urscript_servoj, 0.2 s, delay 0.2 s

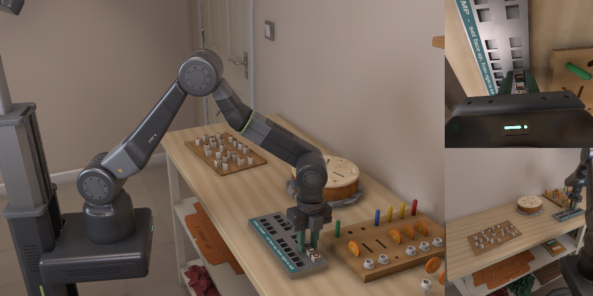R joints 12 51 72 1 58 61, 612 -185 35, -1 1 -100, 96 29 0, 27. Torso joints 466. Base. Camera 340 -1179 802, 5 91 -42, 100 -7 -4
servoj([0.2154, 0.8890, 1.2506, 0.0108, 1.0086, 1.0579])
rq_move(192)
set_torso([0.466])
set_base([0.000, 0.000, 0.0000])

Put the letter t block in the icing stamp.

servoj([0.1968, 0.8422, 1.2677, 0.0044, 1.0338, 1.0712])
